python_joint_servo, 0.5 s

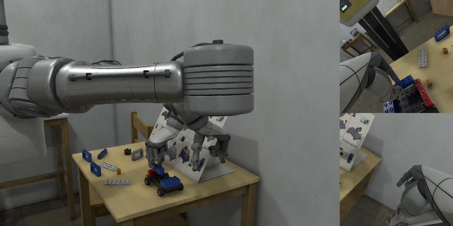R joints 65 85 -68 128 -125 63 -101, 522 -288 195, 2 9 -100, 99 -14 0, 56, tips 11 2 134, 16 100 136, 7 47 80, -11 43 71. L joints 79 22 -81 82 120 -93 -108, 520 -14 91, -4 1 -100, 100 -2 -4, 2, tips 16 -37 133, 18 -62 135, 7 -48 68, -11 -47 60. Torso joints 711. Base. Camera -83 -928 566, 57 78 -25, 81 -59 0
right.servo_j([1.137, 1.489, -1.192, 2.228, -2.176, 1.098, -1.769])
right.gripper.move(0.056)
right.move_thumb(0.011, 0.002, 0.134)
right.move_index(0.016, 0.100, 0.136)
right.move_middle(0.007, 0.047, 0.080)
right.move_ring(-0.011, 0.043, 0.071)
left.servo_j([1.384, 0.381, -1.405, 1.425, 2.086, -1.615, -1.893])
left.gripper.move(0.002)
left.move_thumb(0.016, -0.037, 0.133)
left.move_index(0.018, -0.062, 0.135)
left.move_middle(0.007, -0.048, 0.068)
left.move_ring(-0.011, -0.047, 0.060)
torso.move(0.711)
base.move(0.000, 0.000, 0.000)

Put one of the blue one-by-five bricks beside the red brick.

right.servo_j([1.136, 1.489, -1.192, 2.228, -2.176, 1.096, -1.769])
right.gripper.move(0.055)
right.move_ring(-0.011, 0.044, 0.071)
left.servo_j([1.376, 0.358, -1.409, 1.409, 2.068, -1.620, -1.918])
left.gripper.move(0.000)
left.move_thumb(0.021, -0.077, 0.113)
left.move_index(0.026, -0.022, 0.110)
base.move(0.000, 0.000, -0.001)
